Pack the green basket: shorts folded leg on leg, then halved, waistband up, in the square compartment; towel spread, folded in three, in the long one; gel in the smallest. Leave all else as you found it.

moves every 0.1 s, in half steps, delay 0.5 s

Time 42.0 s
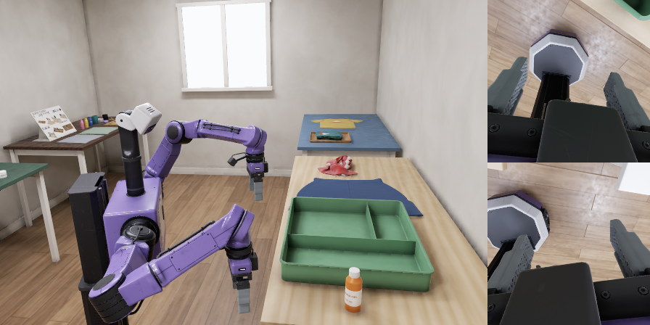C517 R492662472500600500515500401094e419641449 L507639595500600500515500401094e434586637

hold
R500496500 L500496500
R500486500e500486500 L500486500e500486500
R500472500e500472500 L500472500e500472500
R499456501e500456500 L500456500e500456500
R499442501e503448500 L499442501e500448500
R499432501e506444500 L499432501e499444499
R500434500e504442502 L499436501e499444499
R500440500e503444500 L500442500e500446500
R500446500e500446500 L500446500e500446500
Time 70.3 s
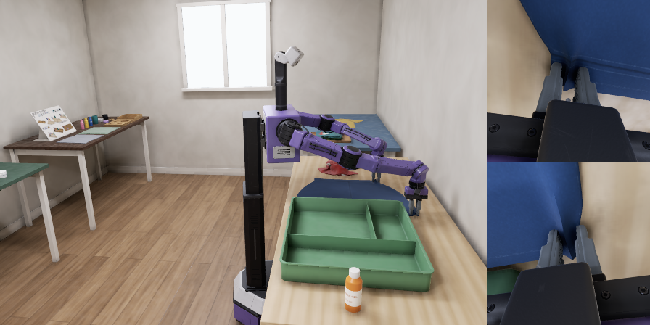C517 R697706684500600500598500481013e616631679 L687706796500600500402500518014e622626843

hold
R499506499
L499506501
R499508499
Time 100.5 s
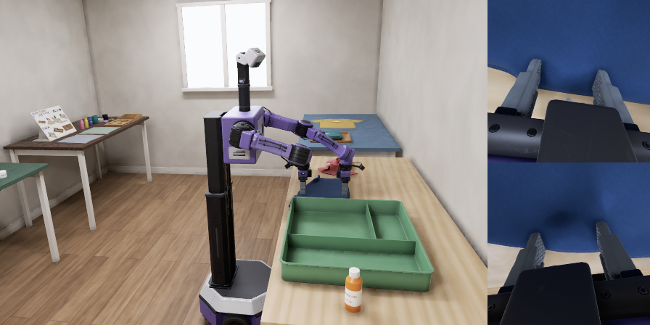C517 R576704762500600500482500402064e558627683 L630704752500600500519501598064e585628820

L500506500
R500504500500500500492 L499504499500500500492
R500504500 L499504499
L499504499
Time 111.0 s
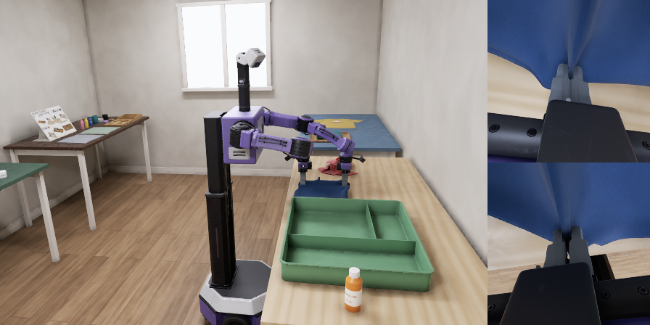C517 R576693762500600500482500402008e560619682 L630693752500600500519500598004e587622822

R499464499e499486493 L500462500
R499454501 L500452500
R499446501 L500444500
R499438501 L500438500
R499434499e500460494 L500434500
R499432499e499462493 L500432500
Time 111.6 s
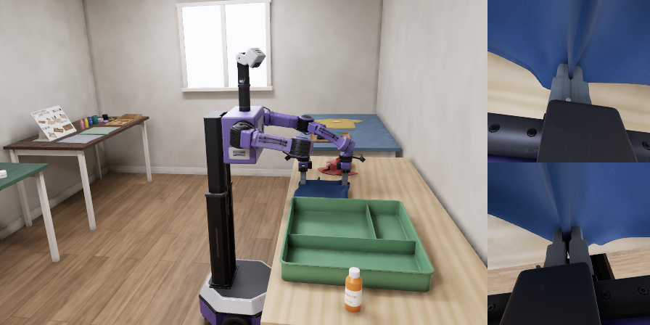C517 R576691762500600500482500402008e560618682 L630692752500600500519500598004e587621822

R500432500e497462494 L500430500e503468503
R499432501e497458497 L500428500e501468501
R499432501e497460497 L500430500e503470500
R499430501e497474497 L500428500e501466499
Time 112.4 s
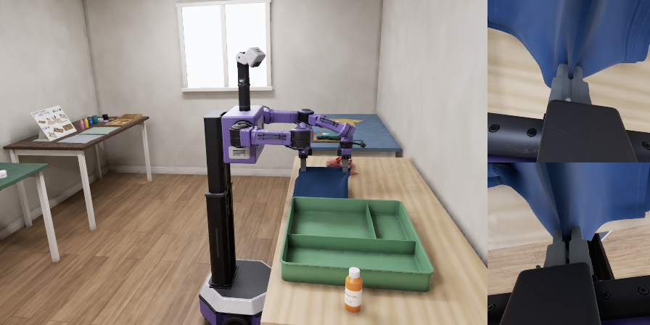C517 R576673762500600500482500402008e560606680 L630673752500600499518501598004e588612825

R496430496500496500500e489460494 L499428501501496499500e497464497
R492432491500492500500e486462488 L496430504501492499500
R488432481500486500500e482466481 L493430510501484499500
R484434474500480500500e480470475 L489432515500478500500
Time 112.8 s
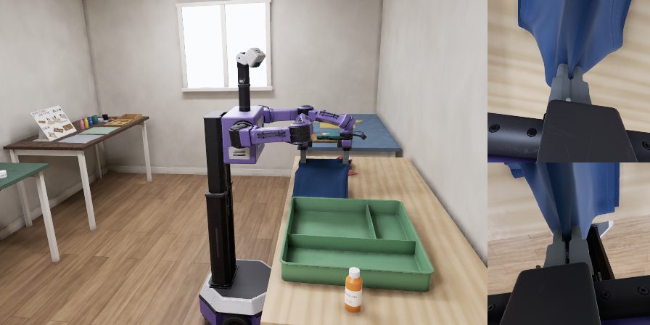C517 R576660762500600500482500402008e559600680 L630660752500600499518501598004e588606825

R479436462499470501500e476478465 L484434521500470500500
R476438457499464501500 L479438525500464500500
R475442449500460503500 L475440529500460500500
R475446449501458501500 L472444529500458500500
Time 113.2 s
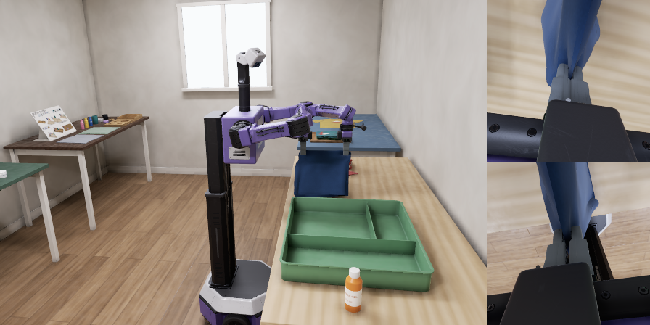C517 R575649762501600500483500401008e557593679 L630649752500600500517500599004e587600825

R480452448500458500500 L468450530500456500500
R481458450499458501500e472500461 L466456528501456501500
R484462450499458501500e475506464 L465462530501456501500
R487468450499458501500e476510465 L462468530501456501500
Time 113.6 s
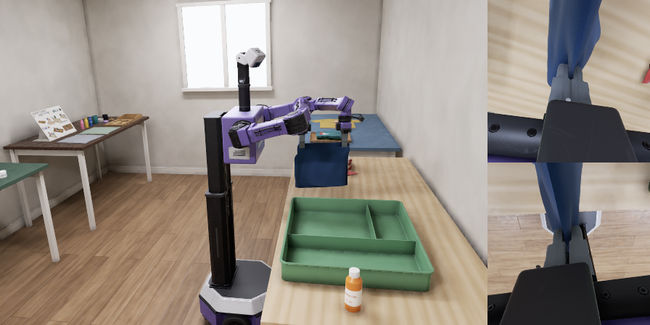C517 R572638756501600500498500400008e553588674 L628638755501600500502500600004e586594828

R489474450499458501500e476510468 L461474528500456500500
R491480451497458500500 L456478526500456500500
R492484453499458501500 L455482525500458500500
R496488455499458501500 L451486523500458500500
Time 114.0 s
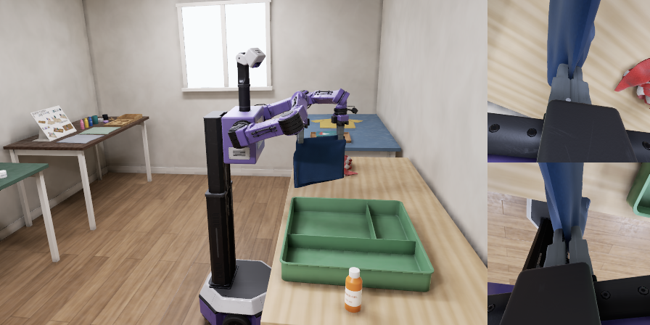C517 R569629748501600501522501402007e548587667 L623630760501600500478500597004e584586834

R498492456500458500500 L451490523501456501500e480476535
R500494456500458500500 L448494520501456501500
R502496458500458500500e481524477 L447496519501456501500
R503498459499458501500e485526481 L445498518500456500500
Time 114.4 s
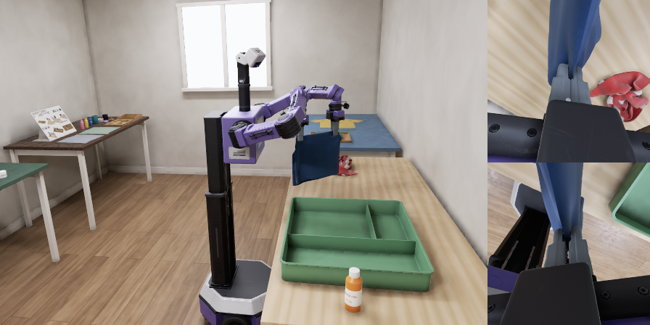C517 R567625739500600501545501411007e543589661 L616625764501600500455501589004e581580840

R504500463499458501500 L441498516500456500500
R506500465497458500500 L441500516500456500500
R508498468499458499500 L439500513501458501500
R508500468499458499500 L439500510501458501500
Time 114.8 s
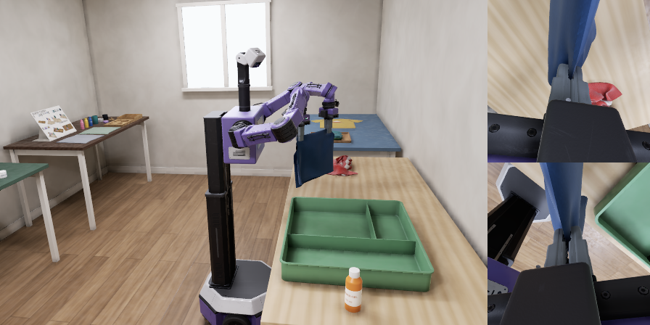C517 R566623732500600501566501425007e539592655 L608623768500600500434500576004e578575846

R510500469500458500500 L436500507501458501500
R510500472499460501500 L439500505501456501500e475474512
R511498476499464501500e490502493 L443500503500462500500
R511498482497470500500 L453500502501468501500
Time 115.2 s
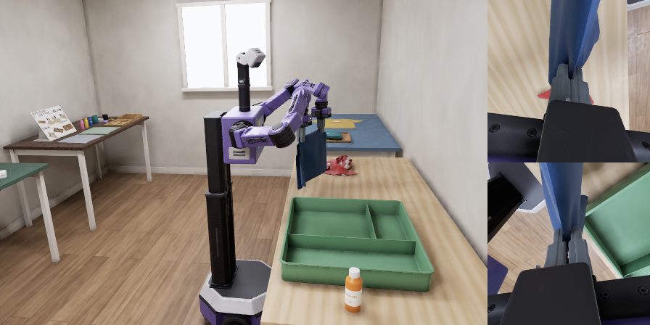C517 R567623725500600501582501443007e537596652 L599623771501600499418501557004e574571851

R508498488499476499500 L463500501500476500500
R506500492499482499500 L474500502501482501500
R503500494500490500500 L484498501500488500500
hold
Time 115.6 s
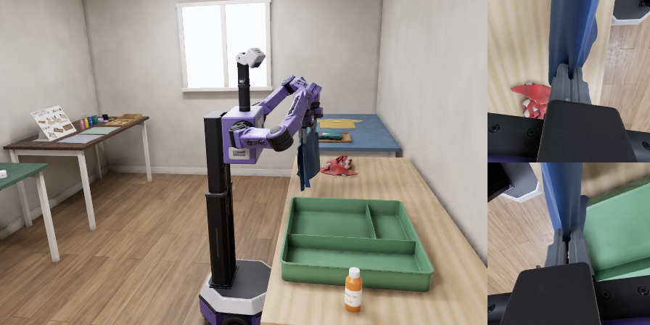C517 R569623721500600501592500462007e534599650 L590623772500600500408500539004e569566854

hold
L499500501
hold
L499500501
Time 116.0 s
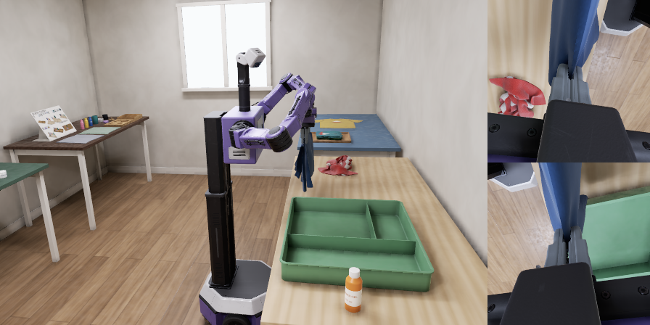C517 R570623718500600500598500478007e534600649 L582623772500600500402500522004e566564855

hold
hold
hold
hold
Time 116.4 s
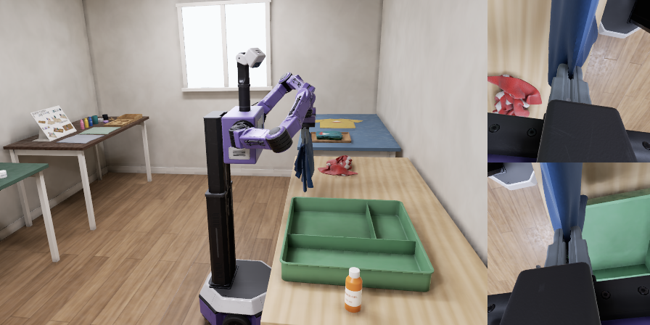C517 R571623718500600500598501481007e534600649 L581623772500600500402500519004e566563855

hold
hold
hold
hold
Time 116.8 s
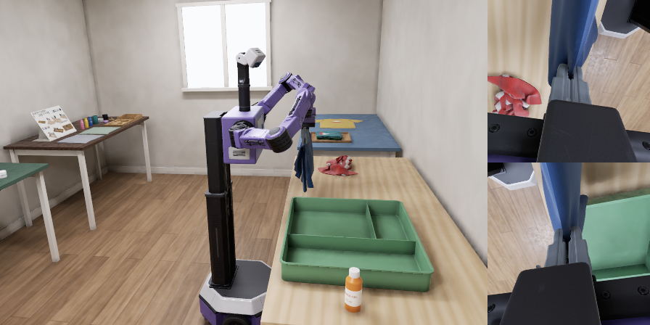C517 R571623717500600500598501481007e534600649 L581623772500600500402500519004e566563855

hold
hold
hold
hold
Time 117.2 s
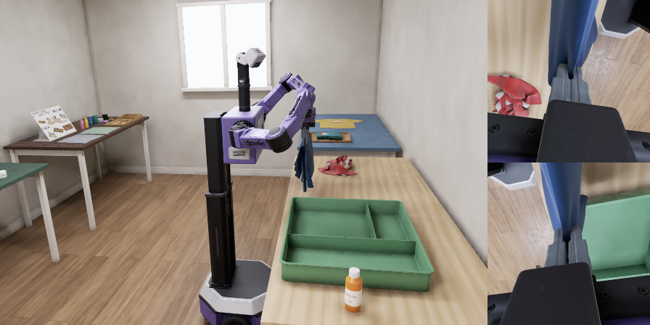C517 R571623718500600500598501481007e534600649 L581623772500600500402500519004e566563855

hold
B500500499
B500500495
B500500488
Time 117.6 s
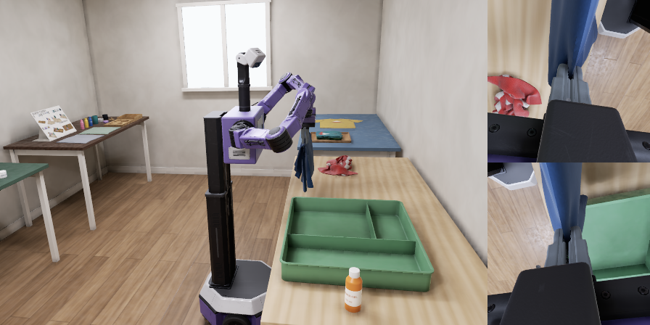C517 R571623718500600500598501481007e534600649 L581623772500600500402500519004e566563855

B500500480
R497498497 B500500473
B500500466
B500500459
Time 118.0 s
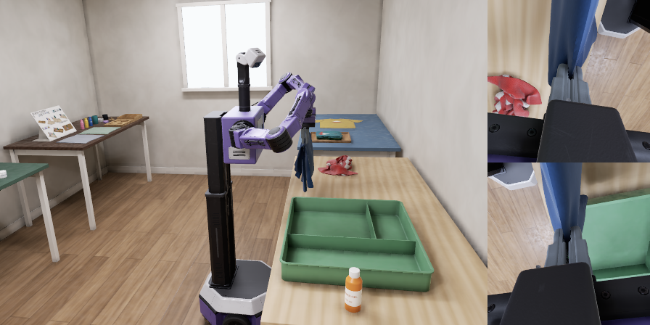C517 R571623717500600500598501481007e534600649 L581623772500600500402500519004e566563855

B500500452
B500500446
L499500499 B500500440
R497500497 B500500434
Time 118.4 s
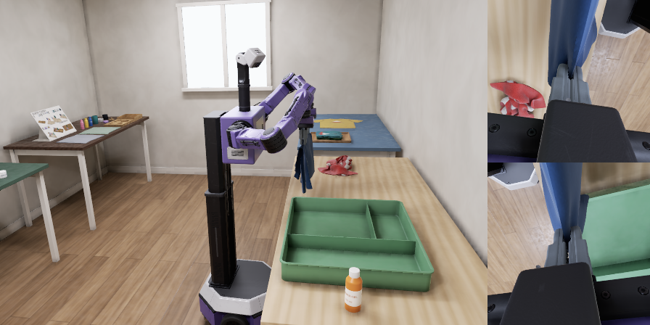C517 R568623714500600500597501476007e528600647 L581623768500600499403500523004e570563851

B500500429
B500500425
B500500421
L500498500501502499500 B500500417
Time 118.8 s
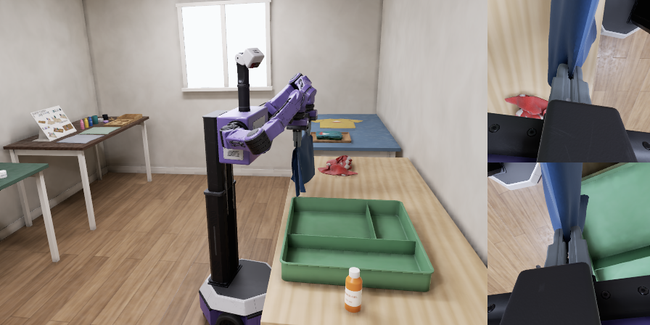C517 R558623702500600500593501462007e511600643 L579623754500600499407500537004e579563840

B500500414
B500500411
L499498501 B500500410
B500500408
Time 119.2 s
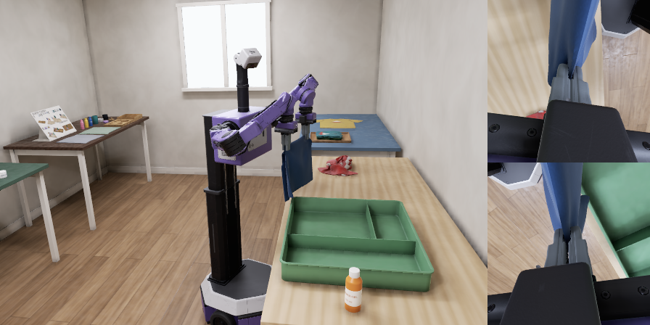C517 R543623689500600501583501445007e486600640 L574623735500600500416500555004e590563820

B500500408
R499498501 B500500407
B500500408
B500500409
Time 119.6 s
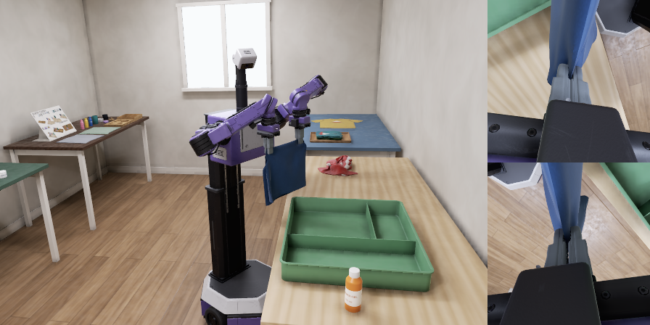C517 R524623679500600501570501429006e455600644 L564623718500600500430500571004e598563794

B500500412
B500500414
B500500417
B500500420
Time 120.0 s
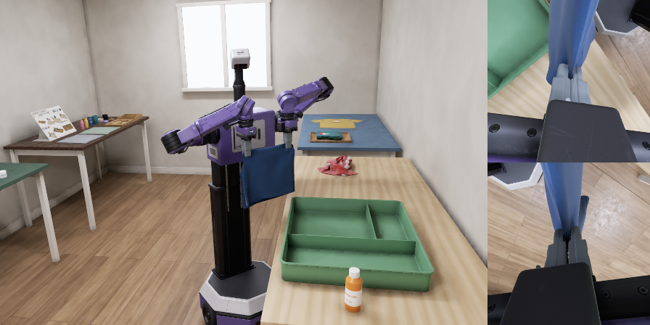C517 R496623673500600501547501412006e423600657 L545623698500600500453500588004e600563766

B500500425
B500500430
B500500435
B500500440
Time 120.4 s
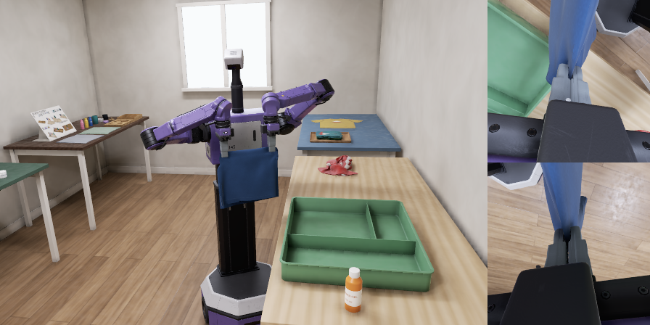C517 R472623673500600501524501403006e397600676 L526623686500600500476500597004e595563738

B500500446
B500500452
L503500500 B500500459
R503500500 B500500466
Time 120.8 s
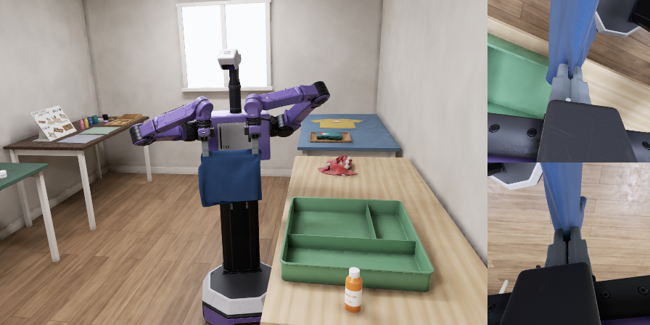C517 R452623678500600501504500400006e379600697 L507623680500600500497500600004e585563716

L504500502500498500500 B500500473
B500500481
R501498499 L503498500 B500500488
L503498500 B501500495
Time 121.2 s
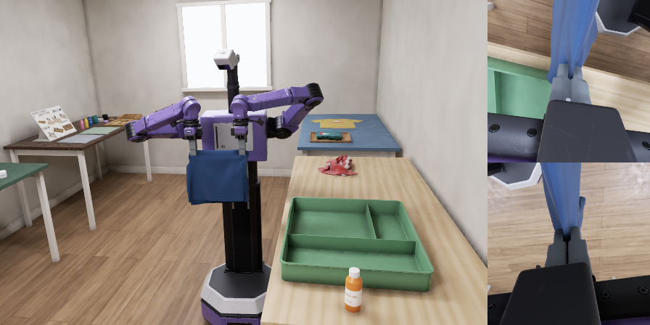C517 R438623685500600500489500401006e368600715 L493623678500600500511500599004e575563701

B507500499
B517500501
B529500501
B540500500
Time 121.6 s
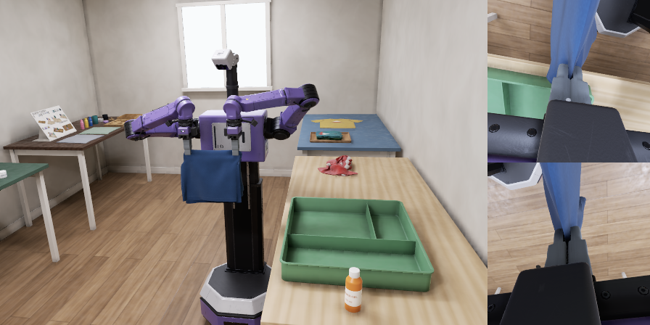C517 R432623688500600500482500402006e364600724 L487623678500600500517500598004e570563694

B550500500
B558500500
B565500501
B570500501
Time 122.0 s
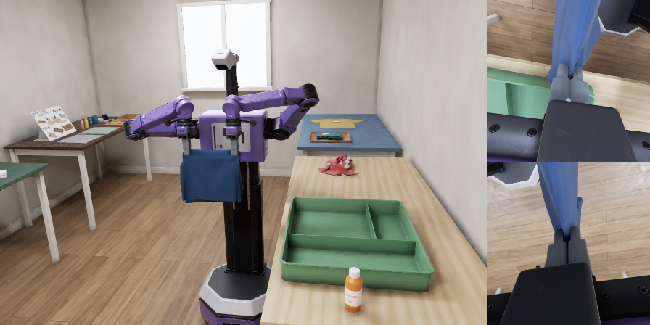C517 R432622686500600500481500402006e363600723 L486623675500600499518501598004e569563691

B572500500
B572500500
B571500500
B567500501
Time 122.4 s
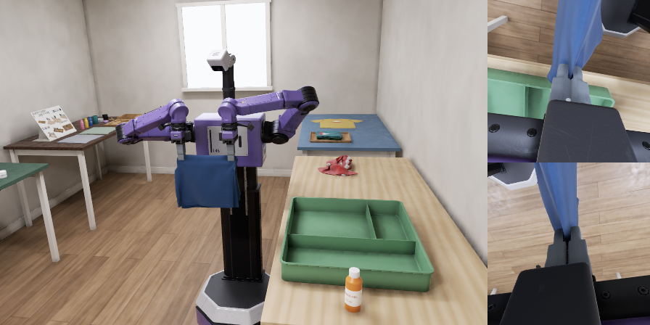C517 R428623664500600500481500402006e360600704 L482623654500600500518500598004e565563673

B561500500
B553500500
B544500500
B534500500
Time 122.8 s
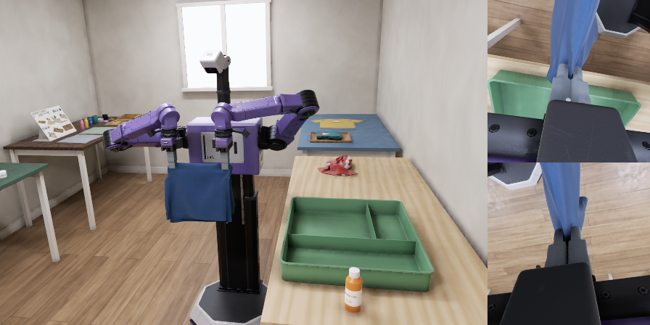C517 R423623639500600500481501402006e355600676 L478623629500600500518500598004e560563645

B522500500
B511500500
B502500503
B499500509
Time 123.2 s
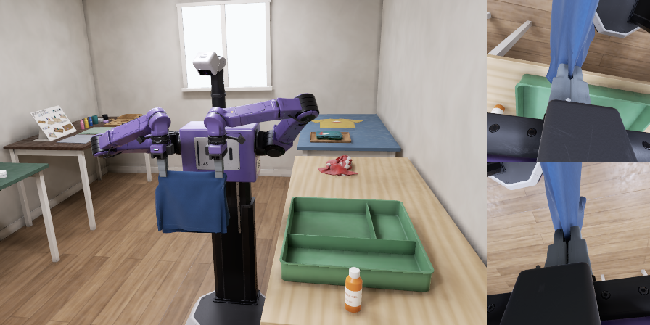C517 R418623612500600501482501402006e350600652 L473623602500600500518500598004e556563620

B499500517
B500500525
B500500532
R502500496 L503500497 B500500539
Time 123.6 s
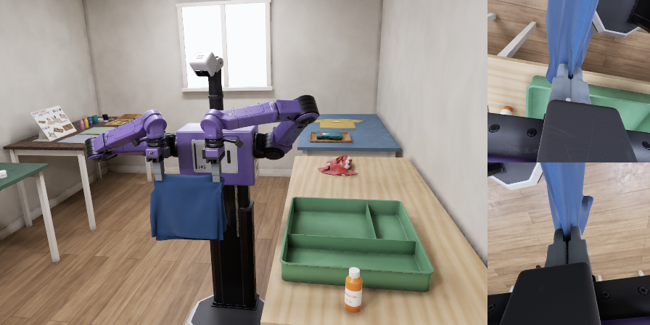C517 R417623604500600501482501402006e348600642 L471623594500600500518500598004e554563610

B500500546
R503498503 B500500553
L504498502 B500500559
B500500564
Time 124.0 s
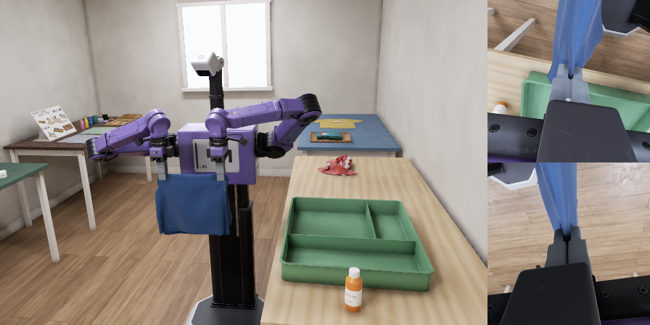C517 R421623603500600500487500401006e350600637 L476623595500600500513500599004e557563614

B500500569
B500500574
B500500578
B500500582
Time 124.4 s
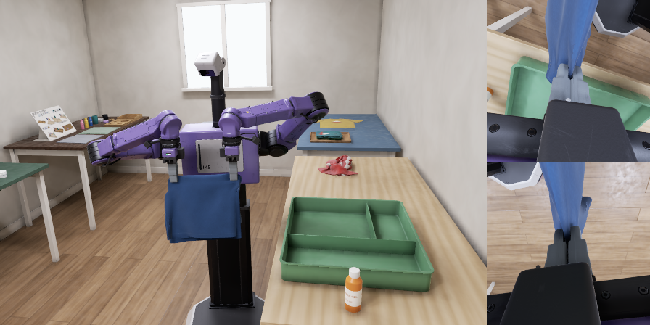C517 R433623597500600500500500400006e358600623 L489623597500600500500500600004e566563625

R501498501 B500500585
B500500588
B500500590
B500500591
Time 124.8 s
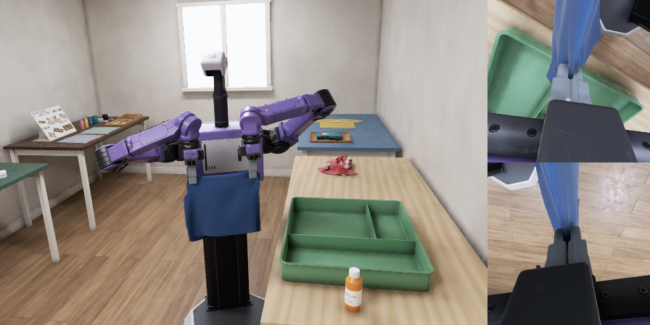C517 R449623591500600501516501401006e372600602 L504623601500600500483500599004e576563644

R499498501500498500500 B500500592
L500498503 B500500592
B500500592
B500500591
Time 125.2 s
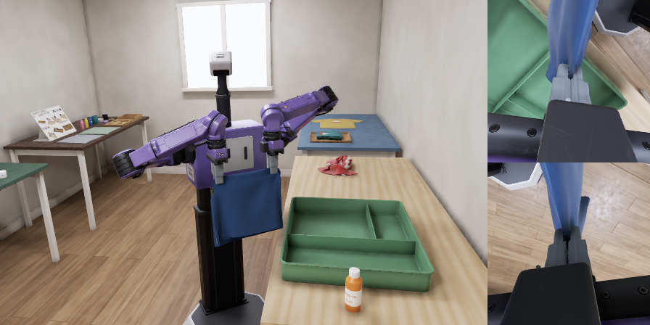C517 R476623589500600501542501409006e395600582 L526623612500600500458500591004e584563669

B500500589
R499500501 B500500586
B500500583
R499500501500500500490 B500500580
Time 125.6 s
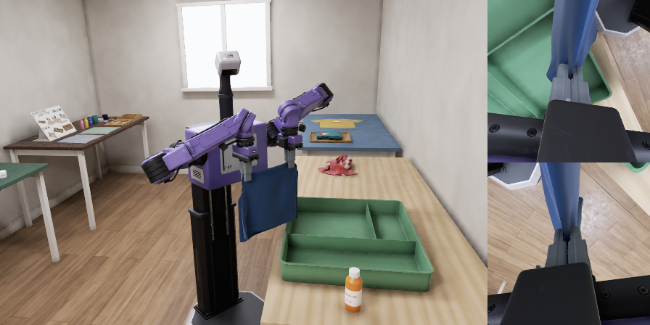C517 R501623593500600501564501423006e425600566 L544623629500600500436500577004e585563699

B500500576
B500500571
R499498499 B500500565
B500500560
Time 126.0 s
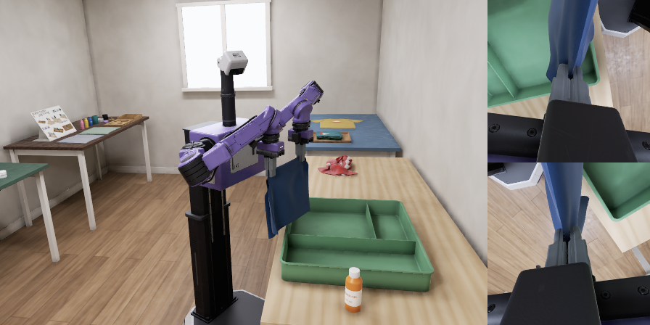C517 R521623602500600501579501439006e457600558 L555623646500600500421500561004e579563726

R497498497499500499500 B500500554
L499498499 B500500547
B500500540
B500500533
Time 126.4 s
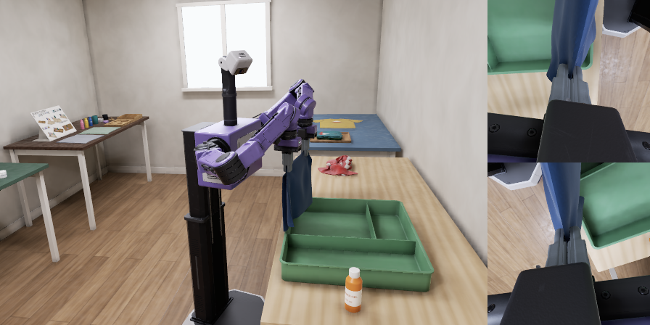C517 R540623617499600501591501459005e485600558 L563623667500600500409500541004e569563748

B500500527
B500500519
L499500499 B500500512
R497500497
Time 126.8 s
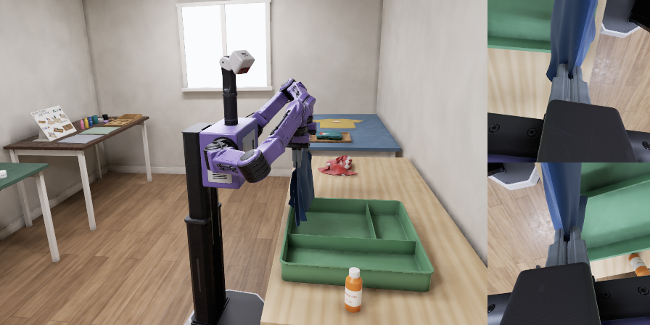C517 R550623627500600500596500472005e505600562 L565623681500600500404500527004e559563763

hold
hold
L500498500
hold
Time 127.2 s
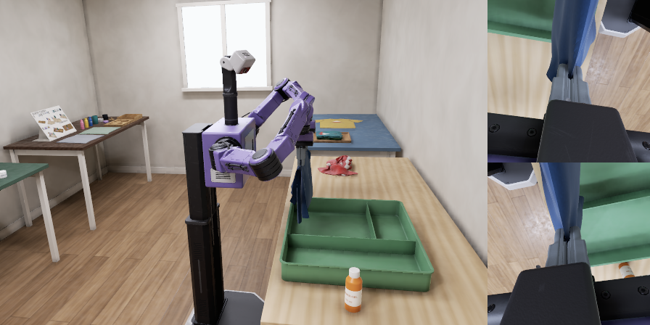C517 R554623633500600500598500479005e515600565 L566623687500600500402500521004e552563769

hold
hold
hold
hold
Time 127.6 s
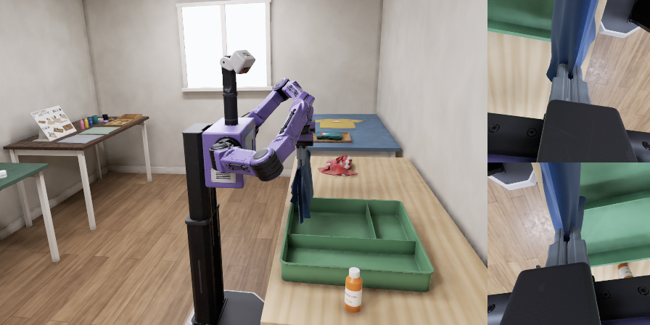C517 R554623633500600500598500480005e516600565 L566623687500600500402500520004e552563770

hold
hold
hold
hold
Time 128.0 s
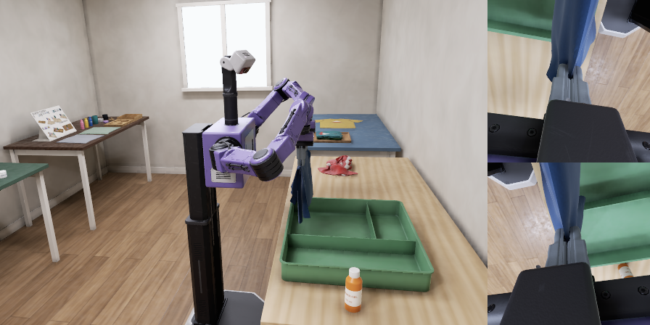C517 R554623633500600500598500479005e516600565 L566623687500600500402500520004e552563770

hold
R514508506 L511508506
R528518510 L524518511
R534534510 L531534510
R531546504e510522505 L531548504
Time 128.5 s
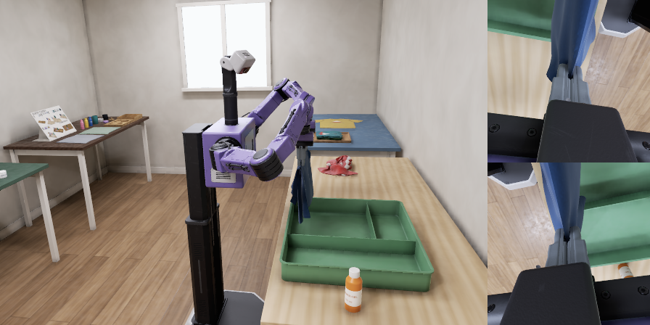C517 R554623633500600500598500479005e516600565 L566623687500600500402500520004e552563770

R518558499 L518558499
R507564496 L507564496
R497568497 L499568499
R497568500 L496570501e523530501
R501564501 L501564501
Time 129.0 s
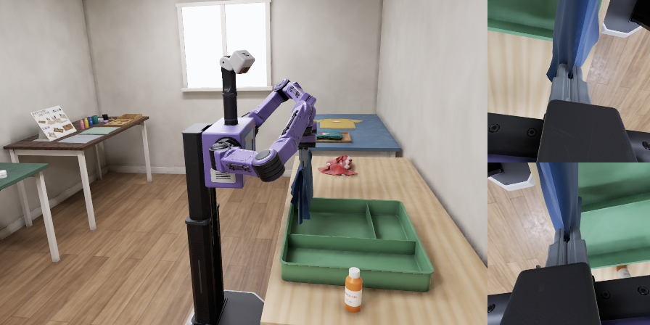C517 R556625633500600500598500480005e518601566 L568624688500600500402500520004e553564770

R508558500e499546501 L508558500
R519548497 L519548497
R526540493 L526540495
R536534492 L534534493
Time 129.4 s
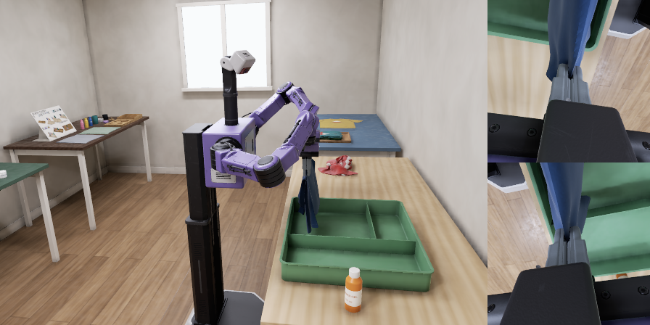C517 R560636634500600500598500480005e518607566 L571636688500600500402500520004e556568769

R541530492 L541532492
R547530492 L547530492
R549530491e512526513 L550530492
R549530491e513532518 L549528491
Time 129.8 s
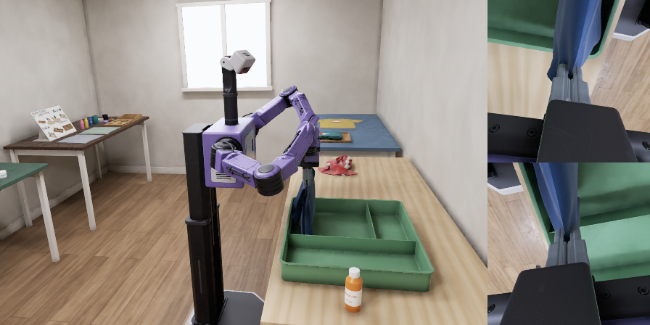C517 R561646634500600500598500479005e517615566 L572646688500600500402500520004e560573769

R546530491 L547530492e519530485
R543530490 L544530492
R539530492 L540530493
R527522494 L528520496
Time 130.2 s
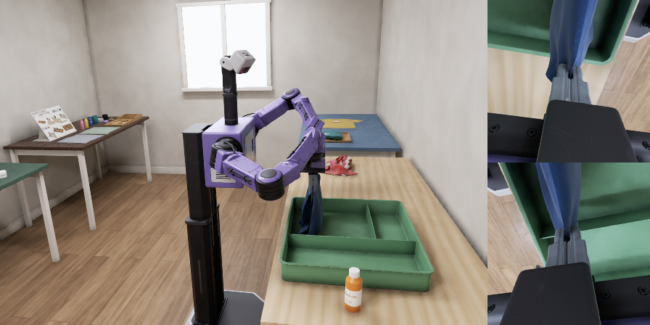C517 R567652632500600500598500480005e519619567 L578652686500600500402500520004e563576766

hold
R504502499
hold
hold
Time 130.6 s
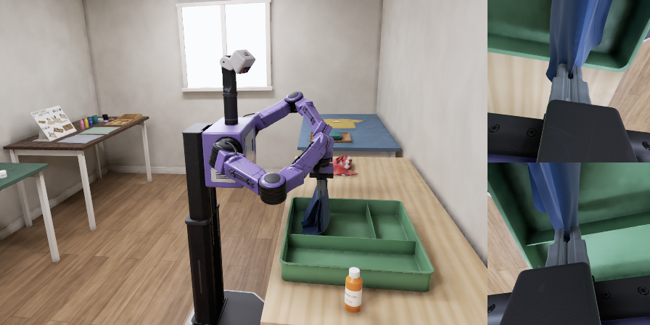C517 R575657631500600500598501480005e521624570 L586657685500600500402500520004e566581763

L500500500
hold
hold
hold
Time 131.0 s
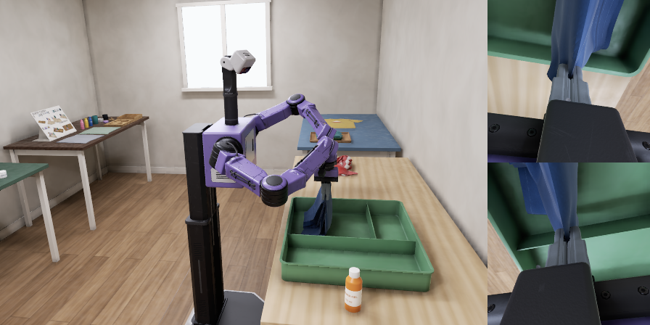C517 R579660630500600500598500479005e522626571 L590660684500600500402500520004e567583762

hold
hold
hold
R506508497500498500500 L509506498
